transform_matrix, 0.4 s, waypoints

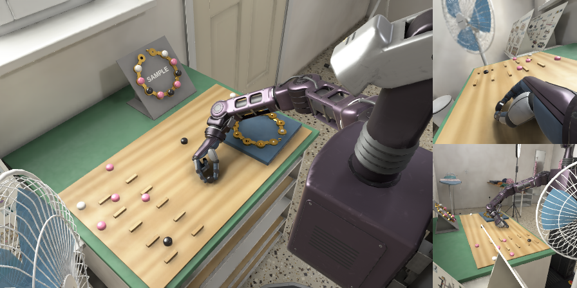R 436 -95 20, -69 39 -61, 50 87 0, 9, tips 13 25 104, 13 55 105, 6 38 53, -8 36 47, -18 35 43. Base. Camera 18 370 793, 45 -54 -71, -77 -64 0
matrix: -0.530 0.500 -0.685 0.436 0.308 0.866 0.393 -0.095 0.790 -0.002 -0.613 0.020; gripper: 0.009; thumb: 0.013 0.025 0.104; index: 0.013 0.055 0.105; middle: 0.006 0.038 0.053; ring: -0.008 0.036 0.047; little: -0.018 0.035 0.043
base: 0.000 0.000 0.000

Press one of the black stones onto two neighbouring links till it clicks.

matrix: -0.530 0.499 -0.686 0.443 0.308 0.866 0.393 -0.099 0.790 -0.003 -0.613 0.017; gripper: 0.000; thumb: 0.013 0.027 0.104; index: 0.013 0.053 0.105; ring: -0.008 0.036 0.046
